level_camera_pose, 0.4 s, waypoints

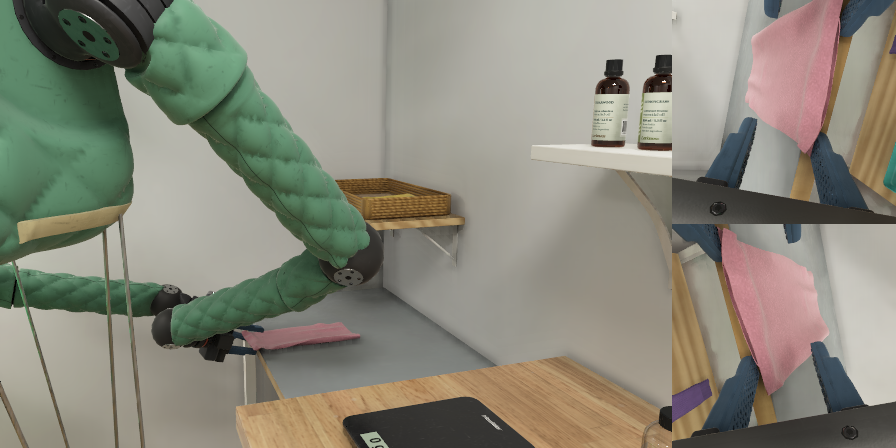R -195 537 1356, 79 33 52, 32 -94 11, 46. L -227 538 1452, 94 33 6, -32 94 -11, 47. Base. Camera 1360, 0 18 98, 100 0 0
R451634589579533552532406511046 L443635613594533506468594489047 B500500500

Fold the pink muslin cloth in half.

R451634589579533552533406511045 L443635613594533506468594489050
